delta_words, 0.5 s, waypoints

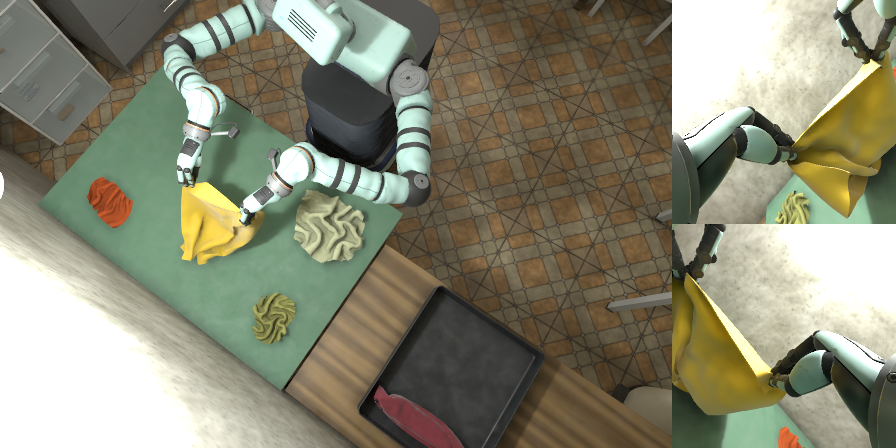R -374 1040 370, -20 86 -47, -34 -51 -79, 0, tips 13 30 104, 18 40 105, 6 41 104. L -228 1041 277, -38 86 -35, 63 51 58, 0, tips 12 -34 106, 19 -44 106, 4 -40 105. Base. Camera 1245, -1 97 25, 100 1 0

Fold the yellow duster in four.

R left 12 up 60 away 18 tipnear 8 cw 1 tipleft 4t505534482i497478487m498491494 L left 11 up 61 away 17 tipnear 6 ccw 1 tipleft 6t505463478i496525486m500510494 B500500500
